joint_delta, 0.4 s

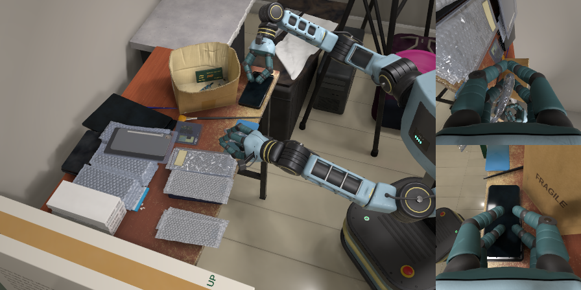R joints -9 69 47 87 108 -96 40, 431 -501 38, 54 54 -65, 71 -71 0, 12, tips 18 -14 131, 19 14 131, -19 14 131, -19 -13 131. L joints 88 -13 -66 39 -87 32 -30, 646 -248 103, 45 -85 -28, 3 -29 96, 0, tips 19 4 132, 19 -7 133, -19 -7 133, -19 9 132. Torso joints 367. Camera 990 575 1127, -23 -61 -76, -91 41 -5

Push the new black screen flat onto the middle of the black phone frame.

R500499499500500501499499t500499500i500500500m500501500r500498500 L500499500499500500499500t500486493i500522488m500522488r500479490
